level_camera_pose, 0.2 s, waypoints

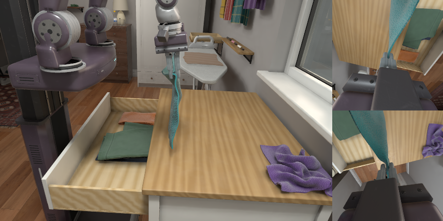R 34 210 712, 15 99 1, 99 -15 -5, 11. L 48 212 1041, 14 99 -1, -99 14 5, 4. Base. Camera 680, 1 43 90, 100 -3 0
R509553428515599501599485495011 L512553510514599499401514505004 B500500500

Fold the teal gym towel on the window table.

R510557427515599501599485495006 L513558512514599499401514505006
